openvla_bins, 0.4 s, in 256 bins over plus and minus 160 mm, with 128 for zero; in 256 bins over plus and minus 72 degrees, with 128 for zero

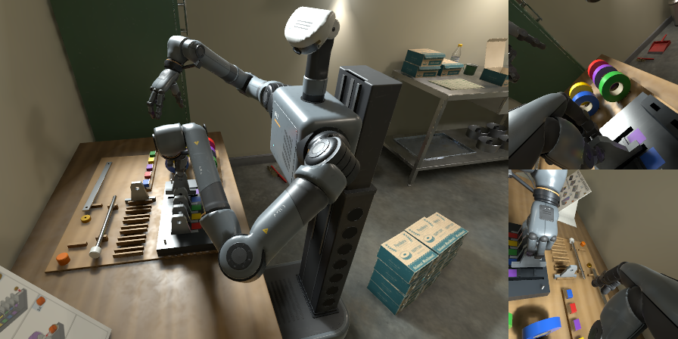R -309 -216 1036, -2 83 56, -58 45 -68, 96, tips 17 -13 122, 29 106 123, 6 107 125, -13 41 67. L -239 15 931, -11 80 59, 16 60 -78, 5, tips 17 -36 123, 24 -57 125, 6 -57 124, -14 -42 56. Base. Camera 673, 2 -83 -56

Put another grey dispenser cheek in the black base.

128 128 128 128 128 128 255 128 128 128 128 128 128 128 128 128 128 128 128 128 135 133 127 130 125 0 128 128 128 128 128 128 128 128 128 128 128 128 128 128 128
